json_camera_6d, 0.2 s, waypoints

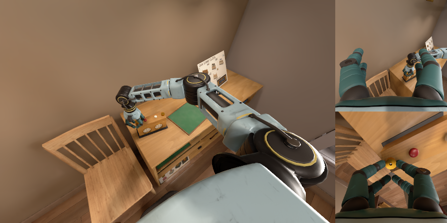R -185 75 659, 0 66 75, 100 1 -1, 19, tips 18 -18 131, 19 17 131, -19 9 128, -19 -8 128. L -375 -25 171, 7 -65 76, 100 6 -4, 112, tips 19 66 131, 19 -66 131, -19 -66 131, -19 66 131. Base. Head -33 48. Camera 674, 0 -66 -75
{"right": {"position": [-0.185, 0.075, 0.659], "rotation": [0.018, -0.751, 0.660, 1.000, 0.011, -0.015], "gripper": 0.019, "thumb": [0.018, -0.018, 0.131], "index": [0.019, 0.017, 0.131], "middle": [-0.019, 0.009, 0.128], "ring": [-0.019, -0.008, 0.128]}, "left": {"position": [-0.375, -0.025, 0.171], "rotation": [0.019, -0.761, -0.648, 0.997, 0.059, -0.041], "gripper": 0.112, "thumb": [0.019, 0.066, 0.131], "index": [0.019, -0.066, 0.131], "middle": [-0.019, -0.066, 0.131], "ring": [-0.019, 0.066, 0.131]}, "base": [0.000, 0.000, 0.000], "head": [-0.584, 0.845]}

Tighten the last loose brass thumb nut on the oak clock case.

{"right": {"position": [-0.195, 0.072, 0.661], "rotation": [0.574, -0.613, 0.543, 0.819, 0.431, -0.378], "gripper": 0.004, "thumb": [0.018, -0.010, 0.128], "index": [0.019, 0.003, 0.126], "middle": [-0.019, 0.005, 0.126], "ring": [-0.019, -0.005, 0.127]}, "left": {"position": [-0.375, -0.025, 0.171], "rotation": [0.019, -0.762, -0.648, 0.997, 0.060, -0.041], "gripper": 0.112, "thumb": [0.019, 0.066, 0.131], "index": [0.019, -0.066, 0.131], "middle": [-0.019, -0.066, 0.131], "ring": [-0.019, 0.066, 0.131]}, "base": [0.000, 0.000, 0.000], "head": [-0.583, 0.845]}
